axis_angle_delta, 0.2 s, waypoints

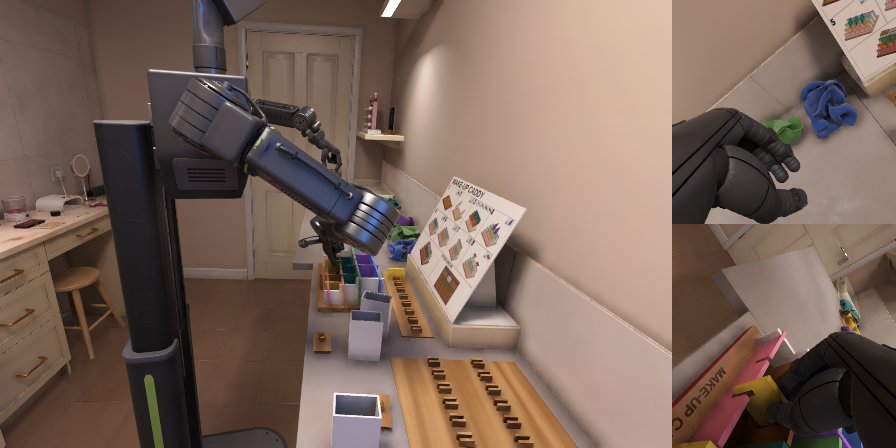R 365 124 76, 27 5 -96, 13 99 9, 0, tips 12 34 104, 18 46 106, 5 45 105, -9 36 47, -18 35 43. L 401 379 325, 0 0 -100, -100 0 0, 13, tips 13 -26 105, 20 -52 105, 5 -52 105, -9 -34 55, -18 -32 50. Base. Camera 146 -783 497, 23 93 -30, 97 -22 4

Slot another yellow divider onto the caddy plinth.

right position: 0.1 -0.1 -0.9; thumb: 0.5 3.1 -1.7; index: -0.2 -1.9 -0.9; middle: -0.1 -1.5 -0.9; ring: 0.0 0.0 0.0; little: 0.0 0.0 0.0
left position: 0.0 0.0 0.0; gripper: 1.4; thumb: 0.0 0.0 0.0; index: 0.0 0.0 0.0; middle: -0.1 -0.1 0.0; ring: 0.0 0.0 0.0; little: 0.0 0.0 0.0
base: 0.0 0.0 0.0
